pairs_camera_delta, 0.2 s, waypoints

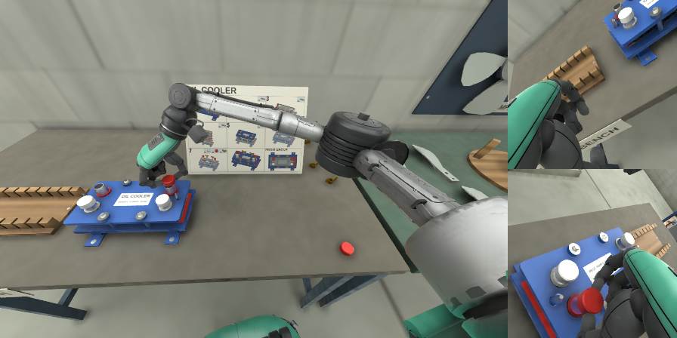R -226 37 442, -4 72 69, -84 35 -41, 17, tips 16 21 106, 19 61 107, 7 45 64, -10 43 57, -21 42 51. L -521 199 227, -3 73 69, 9 69 -72, 27, tips 16 -18 107, 16 -76 108, 7 -43 74, -10 -40 66, -22 -39 60. Base. Head -15 36. Camera 1297, 3 -73 -68

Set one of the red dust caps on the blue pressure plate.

R: position x=-4 y=+2 z=+3 grip=-3 thumb thumb_x=+0 thumb_y=+2 thumb_z=-1 index index_x=+1 index_y=-4 index_z=-2 middle middle_x=+0 middle_y=+0 middle_z=+0 ring ring_x=+0 ring_y=+0 ring_z=+0 little little_x=+0 little_y=+0 little_z=+0 | L: position x=+0 y=+0 z=+0 grip=+1 thumb thumb_x=+0 thumb_y=+0 thumb_z=+0 index index_x=+0 index_y=+0 index_z=+0 middle middle_x=+0 middle_y=+0 middle_z=-1 ring ring_x=+0 ring_y=+0 ring_z=+0 little little_x=+0 little_y=+0 little_z=+0 | base forward=+0 left=+0 turn_left=+0.0
